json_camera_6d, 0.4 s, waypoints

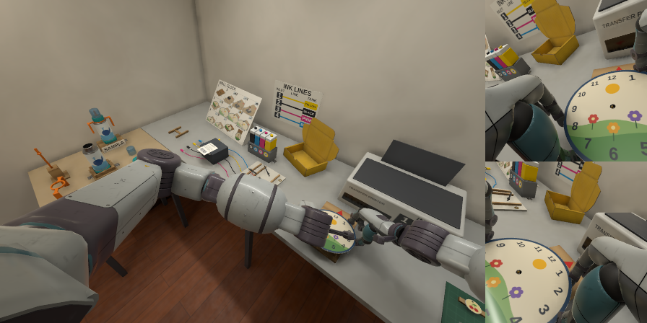R 413 267 725, -19 68 71, 13 -70 70, 27, tips 21 25 153, 22 91 155, 9 54 93. L 233 248 731, 8 73 68, -13 68 -72, 27, tips 21 -26 154, 22 -91 155, 9 -54 93. Base. Camera 718, 0 -75 -66
{"right": {"position": [0.413, 0.267, 0.725], "rotation": [-0.973, -0.225, -0.044, 0.130, -0.701, 0.702], "gripper": 0.027, "thumb": [0.021, 0.025, 0.153], "index": [0.022, 0.091, 0.155], "middle": [0.009, 0.054, 0.093]}, "left": {"position": [0.233, 0.248, 0.731], "rotation": [0.988, 0.036, -0.149, -0.133, 0.685, -0.716], "gripper": 0.027, "thumb": [0.021, -0.026, 0.154], "index": [0.022, -0.091, 0.155], "middle": [0.009, -0.054, 0.093]}, "base": [0.000, 0.000, 0.000]}

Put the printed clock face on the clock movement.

{"right": {"position": [0.411, 0.269, 0.726], "rotation": [-0.974, -0.224, -0.043, 0.130, -0.700, 0.702], "gripper": 0.025, "thumb": [0.023, 0.026, 0.153], "index": [0.022, 0.090, 0.154], "middle": [0.009, 0.054, 0.093]}, "left": {"position": [0.232, 0.250, 0.732], "rotation": [0.988, 0.038, -0.151, -0.136, 0.685, -0.716], "gripper": 0.026, "thumb": [0.022, -0.026, 0.154], "index": [0.022, -0.089, 0.155], "middle": [0.009, -0.054, 0.093]}, "base": [0.000, 0.000, 0.000]}
